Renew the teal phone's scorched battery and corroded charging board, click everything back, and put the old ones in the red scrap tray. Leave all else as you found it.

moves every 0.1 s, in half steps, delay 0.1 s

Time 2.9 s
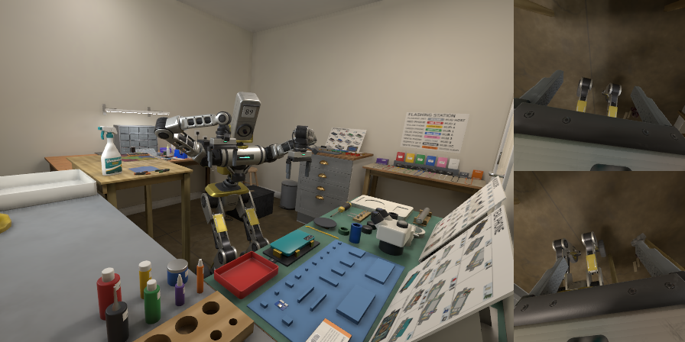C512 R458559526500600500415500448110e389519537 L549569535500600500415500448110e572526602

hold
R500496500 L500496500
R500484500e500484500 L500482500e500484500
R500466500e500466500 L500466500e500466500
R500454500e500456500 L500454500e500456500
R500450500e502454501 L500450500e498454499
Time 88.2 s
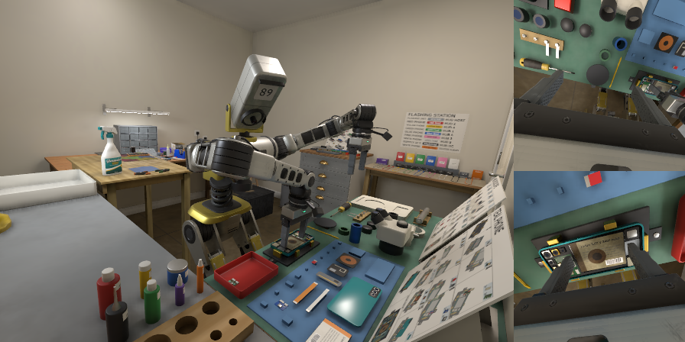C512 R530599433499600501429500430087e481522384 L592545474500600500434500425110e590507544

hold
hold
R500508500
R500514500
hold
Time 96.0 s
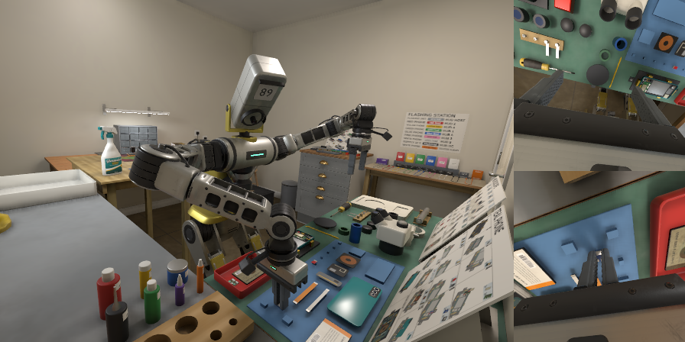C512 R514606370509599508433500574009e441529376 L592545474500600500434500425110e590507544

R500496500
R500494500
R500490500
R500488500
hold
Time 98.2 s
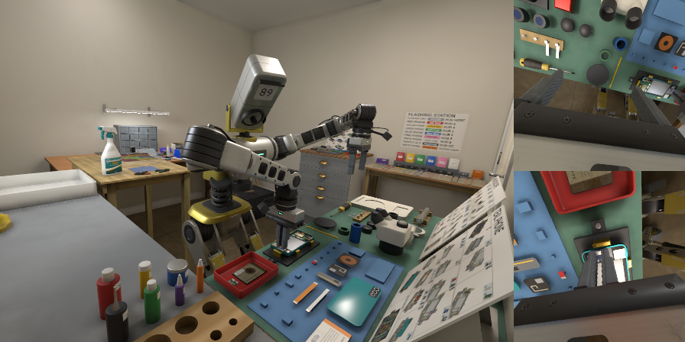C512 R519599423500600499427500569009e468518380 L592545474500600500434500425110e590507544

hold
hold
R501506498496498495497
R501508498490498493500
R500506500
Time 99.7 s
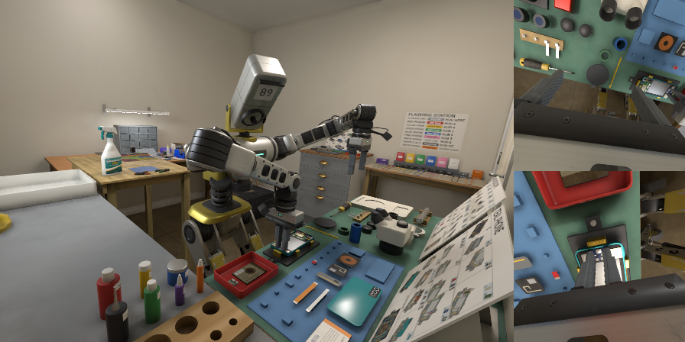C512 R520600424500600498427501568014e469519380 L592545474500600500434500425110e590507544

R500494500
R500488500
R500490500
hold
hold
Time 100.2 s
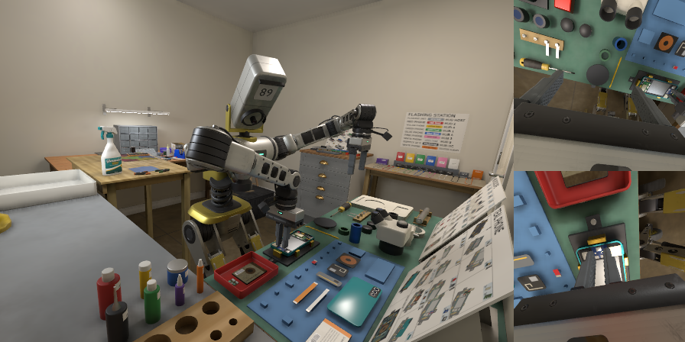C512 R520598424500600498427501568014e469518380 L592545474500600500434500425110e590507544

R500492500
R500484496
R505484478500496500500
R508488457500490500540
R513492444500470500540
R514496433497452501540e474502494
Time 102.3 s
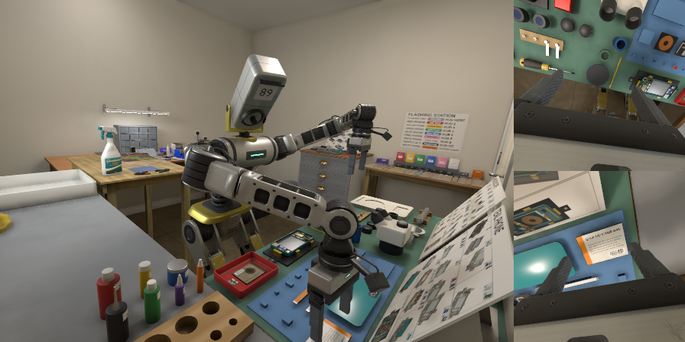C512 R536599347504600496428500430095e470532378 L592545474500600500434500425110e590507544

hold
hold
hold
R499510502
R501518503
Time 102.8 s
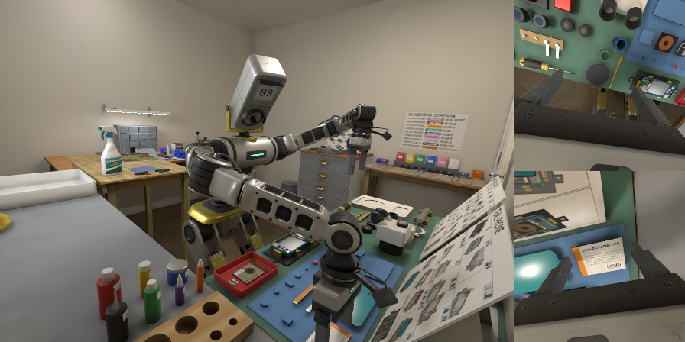C512 R537602345505600495431500427095e470533378 L592545474500600500434500425110e590507544

R501514503
hold
R500500500
R500500500500500500497
R500500500500500500496
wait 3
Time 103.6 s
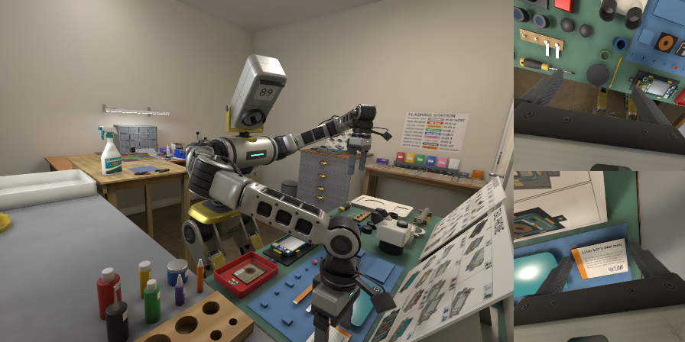C512 R537604346505600495431500427095e470534379 L592545474500600500434500425110e590507544

R500500500500500500497
hold
R500500500500500500497
hold
R500500500500500500497
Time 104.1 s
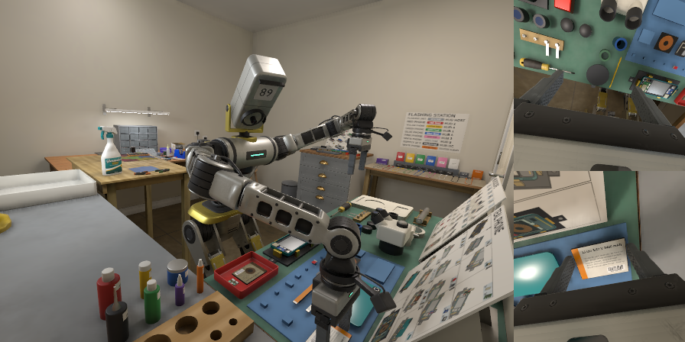C512 R537604346505600495431500427085e470534379 L592545474500600500434500425110e590507544

hold
R500500500500500500497
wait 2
R500500500500500500496
R500496500500500500508e502492501
R500494500e502490501
R500490500
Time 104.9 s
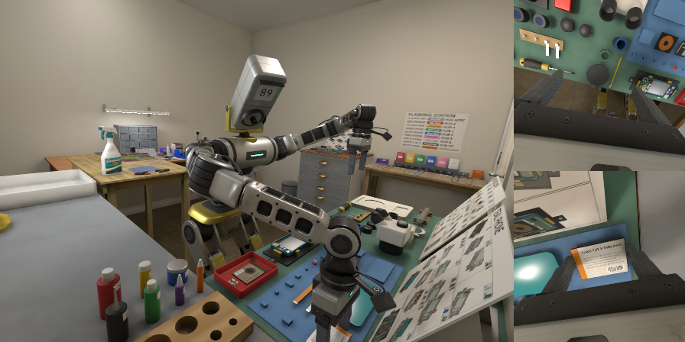C512 R537604346505600495431500427083e471533379 L592545474500600500434500425110e590507544

R500488500
hold
R500496500
hold
hold
R498484521
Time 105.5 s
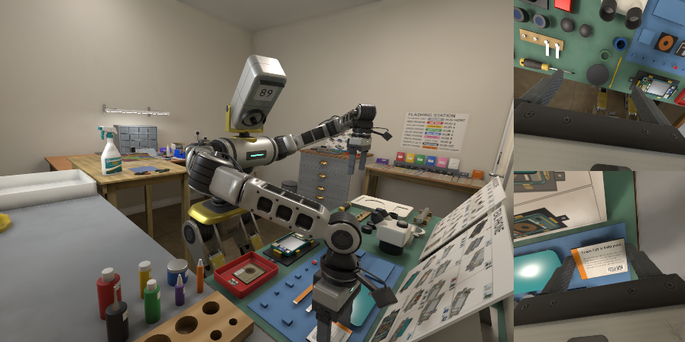C512 R537602346505600495431500427083e470532379 L592545474500600500434500425110e590507544

R496470547
R494470573498500499500
R493482588498500499500
R493492597498500499500
R494496600
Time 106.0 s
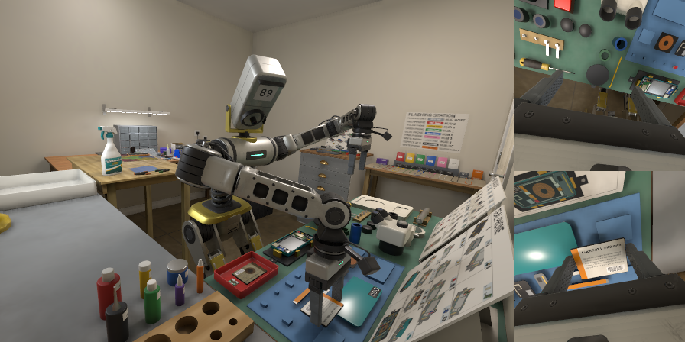C512 R536596363506600493431499427083e462525377 L592545474500600500434500425110e590507544

R496498601498500499500
R496500601
R494500600e509482505
R495500598498500499500
R494500600
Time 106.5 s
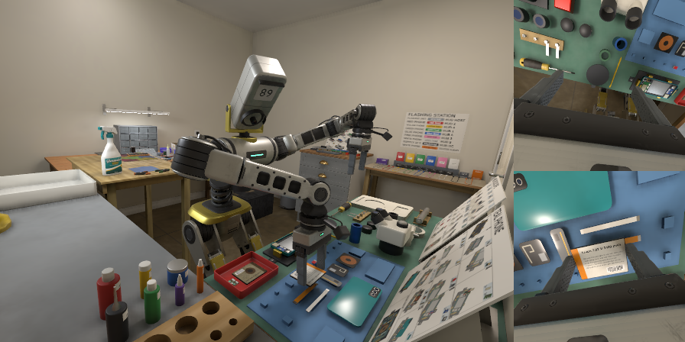C512 R534596390507599491431499428083e464521378 L592545474500600500434500425110e590507544

R494500600498500499500
R495498598
R492500599498500499500
R493500597
R495502594499500497500e556488526
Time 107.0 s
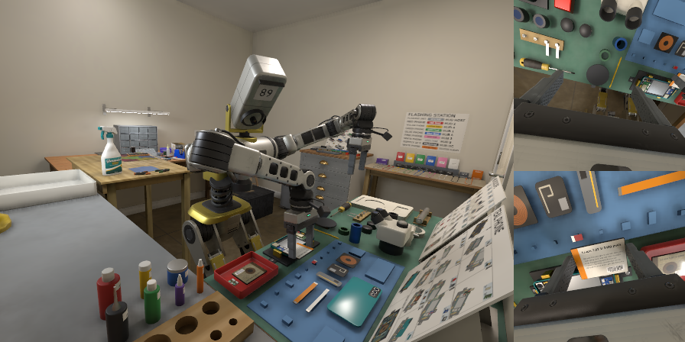C512 R532596417508599489431497428083e475519382 L592545474500600500434500425110e590507544

R495512576
R495520554
R497516528
R500506509
hold
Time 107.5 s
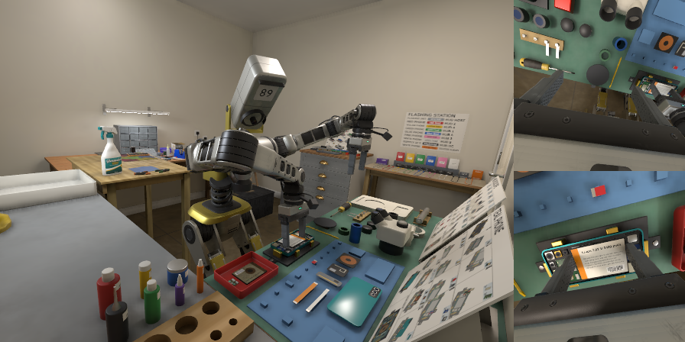C512 R531599432509599488431498428083e484519386 L592545474500600500434500425110e590507544

hold
R501502498500500500507
R501506498
R500506500
R502502501
R502502501501498498500
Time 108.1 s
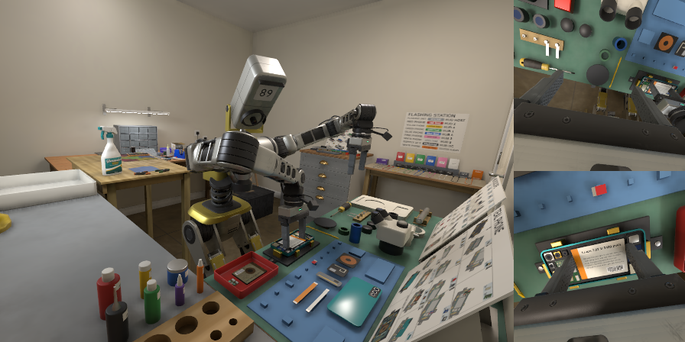C512 R531600432509599489431498428083e484520386 L592545474500600500434500425110e590507544

R500502500504498497500
R499502502504500500500
R496502503504500502500
R497502501503500504500
R499502502504500505500
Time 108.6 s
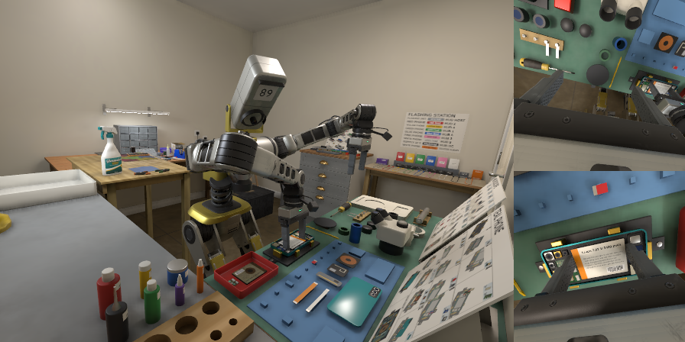C512 R531600432509599491432500427083e483520385 L592545474500600500434500425110e590507544

R500502500504500505500
R500502500504500505500
hold
R500502500502500501500
hold
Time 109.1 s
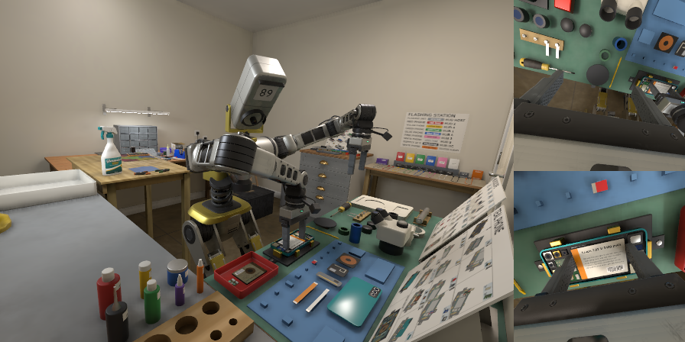C512 R531600432506600494432500427083e483521385 L592545474500600500434500425110e590507544

hold
R500504500502500501510
R500504500502500501503
hold
hold
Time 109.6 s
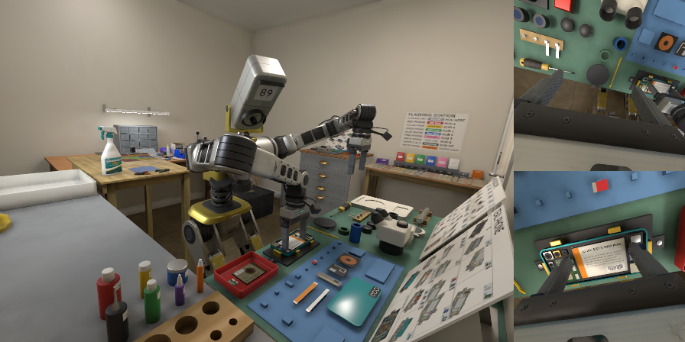C512 R531600433505600495432499427086e483521385 L592545474500600500434500425110e590507544

hold
hold
hold
R500494500
R500486496
R502480474
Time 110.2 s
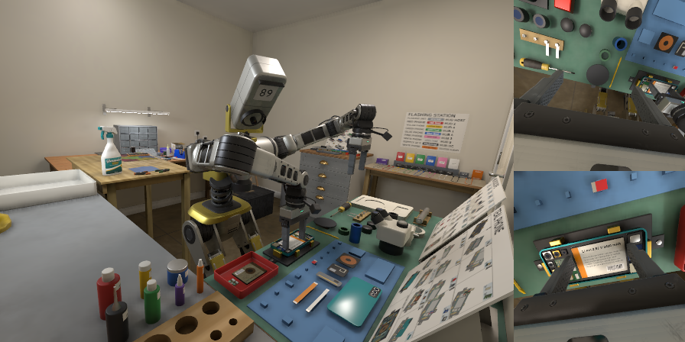C512 R531600433505600495432499427086e482521385 L592545474500600500434500425110e590507544

R501480449500500500523
R499486423502502501500
R498494407504502502500
R498500402503500504500
R498502402503500504500e455504486
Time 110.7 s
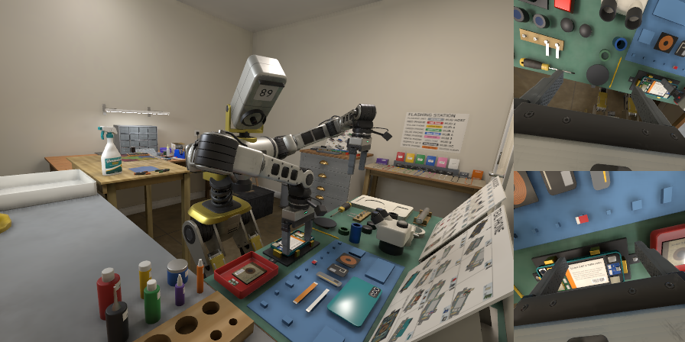C512 R531596414504600497431500428109e469521379 L592545474500600500434500425110e590507544

R499502401503500504500
R499500401503500504500
R499506405
R499512414501502503500
R498526434
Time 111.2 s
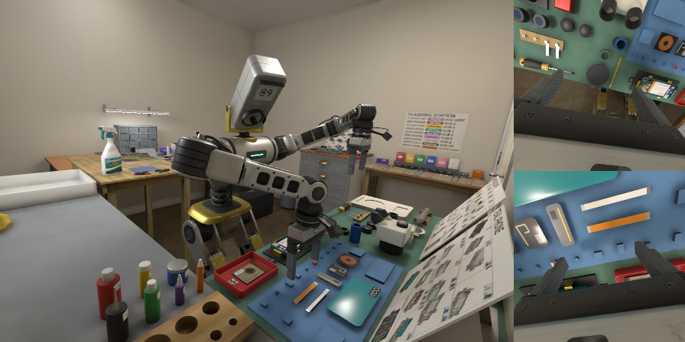C512 R531597388501600500431500428109e461524377 L592545474500600500434500425110e590507544

R499534454
R500526478500500500500
R501510494
hold
R500498500
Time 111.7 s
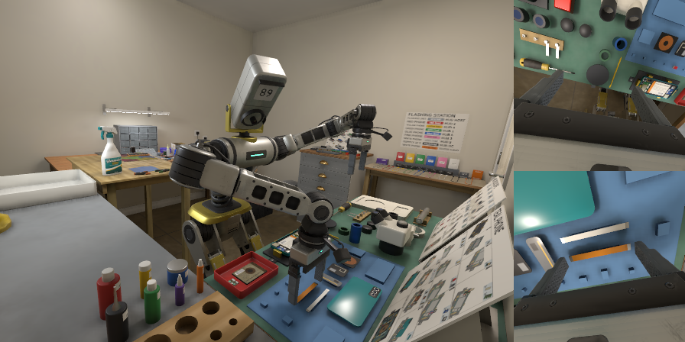C512 R530603380500600500431500428109e461527377 L592545474500600500434500425110e590507544

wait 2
R500508500
R500516500500498500497
R500514500
R500504500500500500497
hold
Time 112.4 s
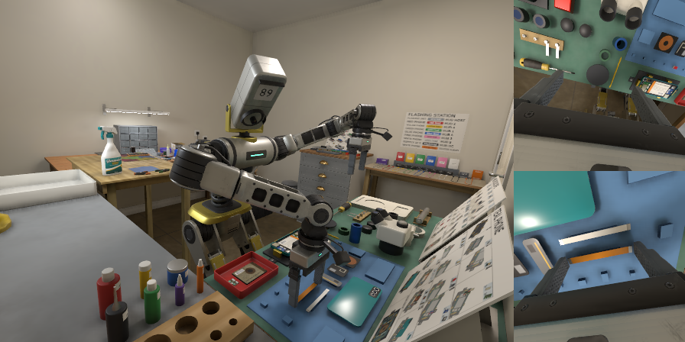C512 R530605379500600500431500427103e462528377 L592545474500600500434500425110e590507544

R500500500500500500497
hold
hold
R500498500
R500494500
R500490500
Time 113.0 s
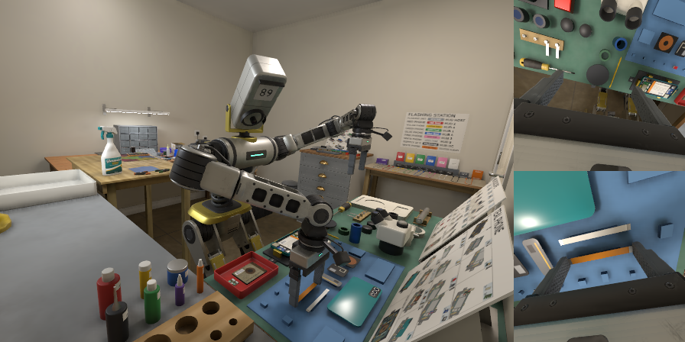C512 R530604379500600500431500427102e461528377 L592545474500600500434500425110e590507544

R500488500
hold
hold
hold
R500482522
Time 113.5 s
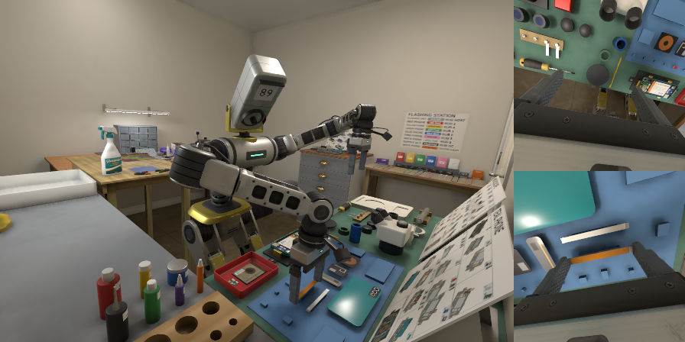C512 R530603379500600500431500427102e461527377 L592545474500600500434500425110e590507544

R498466548
R498468573e504472505
R497480590
R496490599
R497498602
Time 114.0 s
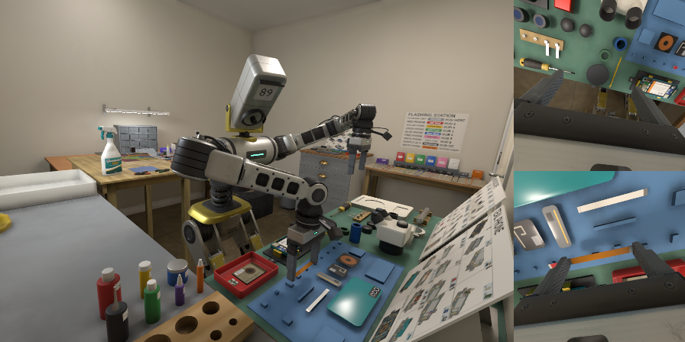C512 R530596397500600500431500428102e464522378 L592545474500600500434500425110e590507544

R497500602
R496500601
R496500601
R495502598500498500500e557488525
R497510581
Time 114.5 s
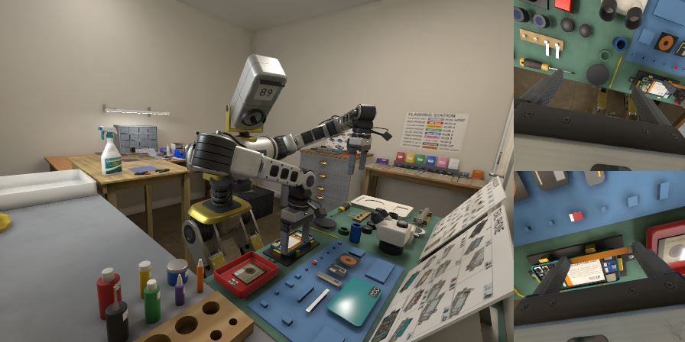C512 R529596425500600500431500427102e477520383 L592545474500600500434500425110e590507544

R498518557
R499512529
R500504509
hold
R500500500502500501500
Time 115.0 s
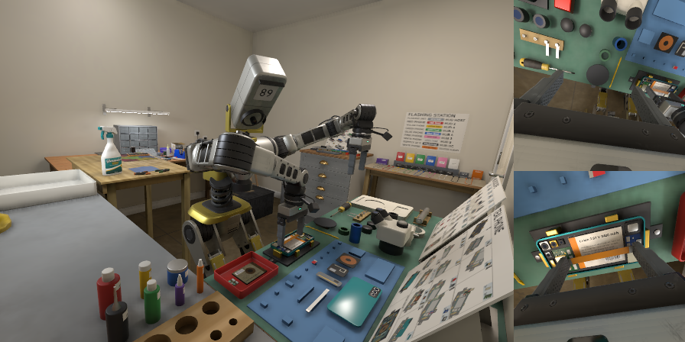C512 R528599435500600499432500427102e482520385 L592545474500600500434500425110e590507544

hold
hold
R501506498
R501510498
R501508498
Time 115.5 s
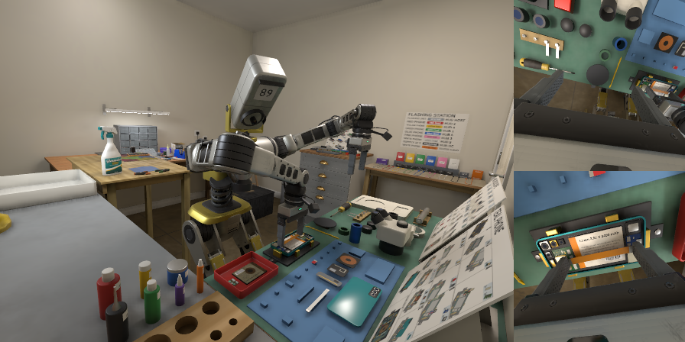C512 R528600435500600500432500427102e482521385 L592545474500600500434500425110e590507544

hold
hold
R500502500500500500506
hold
hold
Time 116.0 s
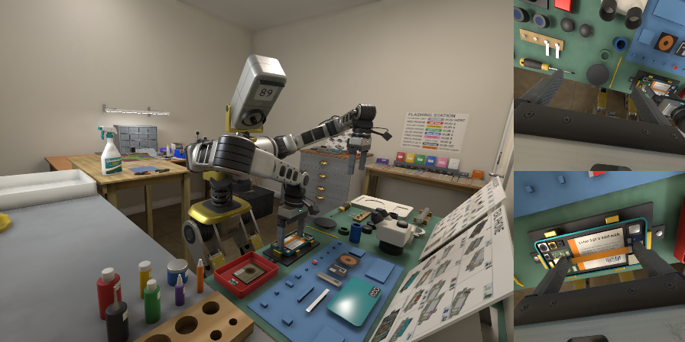C512 R529600435500600501432500427108e482521385 L592545474500600500434500425110e590507544

hold
R500498500
R500494500
R500492500
hold
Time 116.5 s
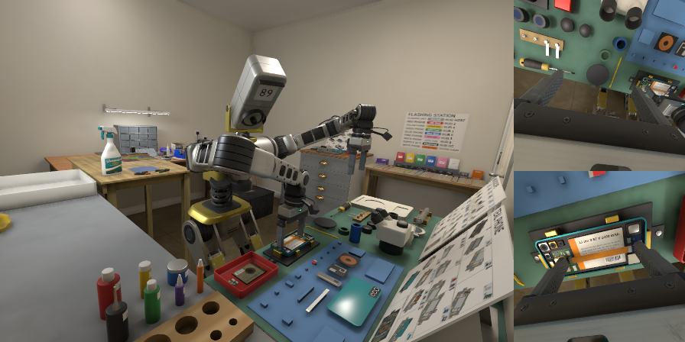C512 R528599435500600500432500427108e482521385 L592545474500600500434500425110e590507544

hold
R500500500500502500476
hold
hold
hold
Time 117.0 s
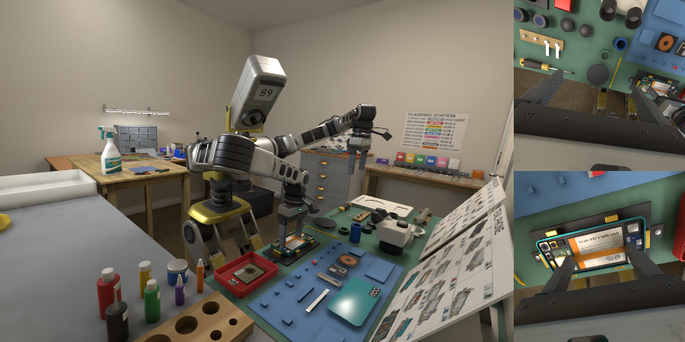C512 R528599435500600500431500428084e482521385 L592545474500600500434500425110e590507544

R500502500
R500506500
R500512500
R500514500
R500516500
hold
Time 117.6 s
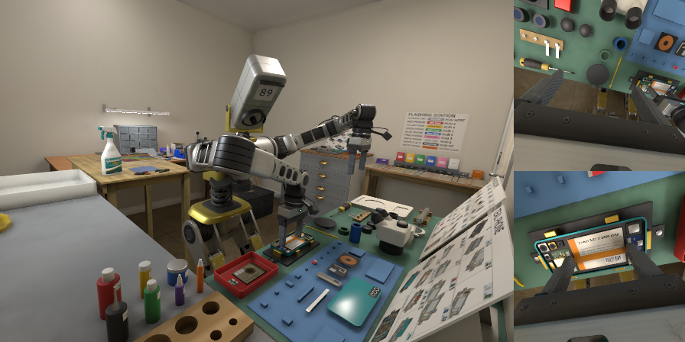C512 R528600435500600500431500428084e482522385 L592545474500600500434500425110e590507544

hold
R500506500
R500496496
R503486477
R507476452500500500524
R510480429
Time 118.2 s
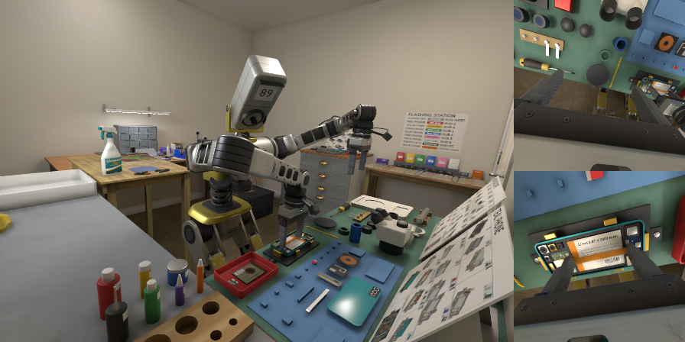C512 R529598431500600500431500428086e479521383 L592545474500600500434500425110e590507544

R513490412
R512498405e458498485
R512500403
R513500404498500499500
R512502405
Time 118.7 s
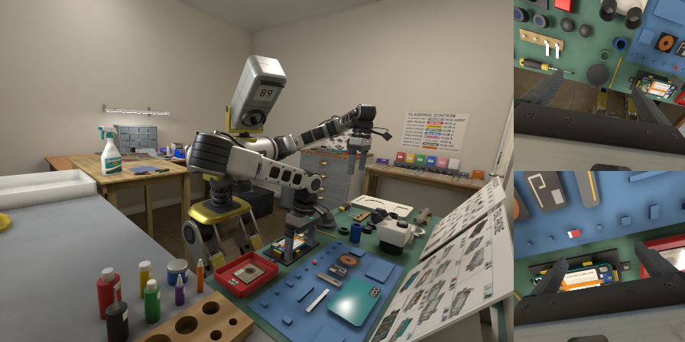C512 R532596407500600501431500427108e468522379 L592545474500600500434500425110e590507544

R512500405
R512500405
R512506410
R511514416
R509526435
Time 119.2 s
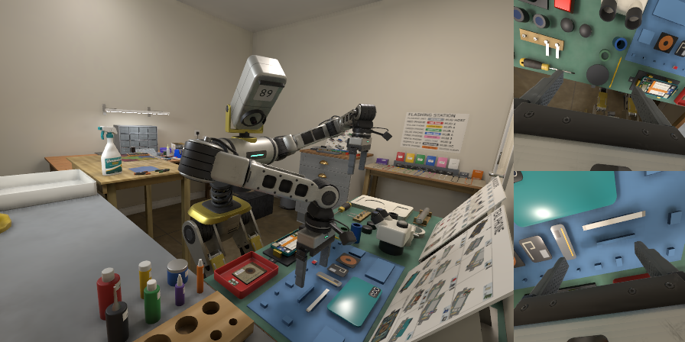C512 R535597382500600500431500427108e466526378 L592545474500600500434500425110e590507544

R506534458
R504524479
hold
hold
hold
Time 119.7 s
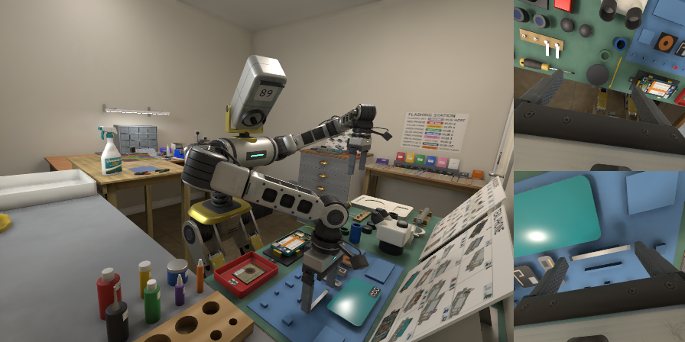C512 R537602374500600500431500427108e467529378 L592545474500600500434500425110e590507544

hold
R500510500
R500518500500500500497
hold
R500504500
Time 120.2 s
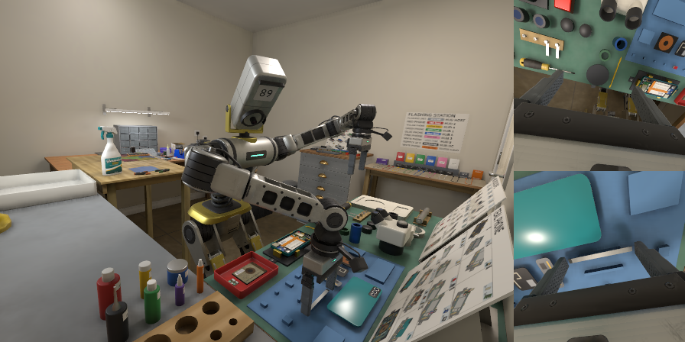C512 R537605374500600500431500427105e468530378 L592545474500600500434500425110e590507544

R500500500500500500497
hold
R499500502500500500497
hold
R500500500
